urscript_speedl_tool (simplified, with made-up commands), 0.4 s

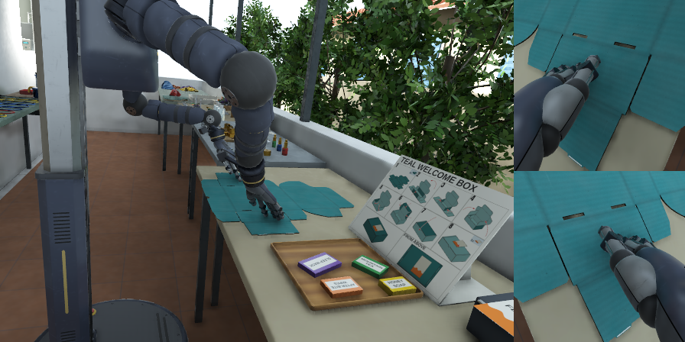R 24 419 894, -15 97 -19, 60 24 76, 30, tips 55 104 74, 26 141 101, 3 156 98, -18 145 98, -40 123 85. L -108 419 1328, -23 97 8, -92 -24 30, 30, tips 55 -104 75, 26 -141 100, 2 -156 98, -18 -145 97, -40 -121 88. Base. Camera 1234, 3 28 96, 99 -11 0

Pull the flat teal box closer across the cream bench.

right: speedl(in_tool([0.049, -0.098, 0.028, 0.00, 0.00, 0.00]), a=5)
right: rq_move(178)
right: set_thumb([0.000, 0.000, 0.000])
right: set_index([0.001, 0.002, -0.002])
right: set_middle([0.002, 0.003, -0.002])
right: set_ring([0.000, 0.000, 0.000])
right: set_little([0.000, 0.000, 0.000])
left: speedl(in_tool([0.082, 0.082, 0.023, 0.00, 0.00, 0.00]), a=5)
left: rq_move(179)
left: set_thumb([0.000, 0.000, 0.000])
left: set_index([0.001, -0.002, -0.005])
left: set_middle([0.000, 0.000, 0.000])
left: set_ring([0.000, 0.000, 0.000])
left: set_little([0.000, 0.000, 0.000])
set_base([0.000, 0.000, 0.000])
